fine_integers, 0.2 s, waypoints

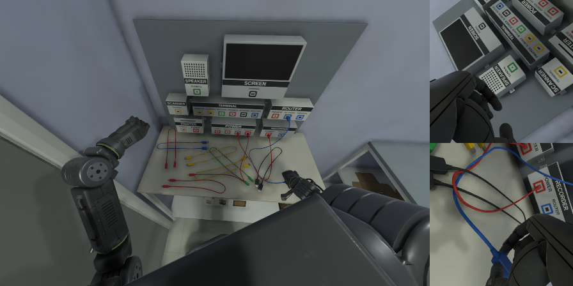R 256 -477 896, -7 -34 -94, 98 -20 0, 5, tips 15 27 90, 15 50 92, 6 38 53, -9 36 47, -18 35 42. L 542 97 1255, 98 6 -17, -6 100 0, 10, tips 14 -23 90, 14 -56 91, 6 -36 62, -8 -33 55, -18 -33 50. Base. Head -22 52. Camera 121 -29 1593, 57 -23 -79, -37 -93 0
25595,-47693,89630,22376,18333,-4002,452,1501,2674,9039,1500,5015,9174,557,3758,5270,-855,3621,4669,-1835,3515,4224,54165,9654,125475,-465,17420,448,1013,1388,-2335,9044,1439,-5578,9147,563,-3638,6206,-794,-3339,5549,-1793,-3270,4968,0,0,0,-3775,9080

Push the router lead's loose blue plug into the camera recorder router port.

27279,-49187,89385,19068,21311,-3446,0,1491,3401,8723,1606,4258,8764,555,3748,5288,-810,3518,4647,-1776,3443,4282,54227,9671,125439,-558,17531,481,1048,1384,-2329,9045,1427,-5565,9148,563,-3641,6217,-797,-3332,5549,-1734,-3279,4899,-7,26,5,-3772,9080
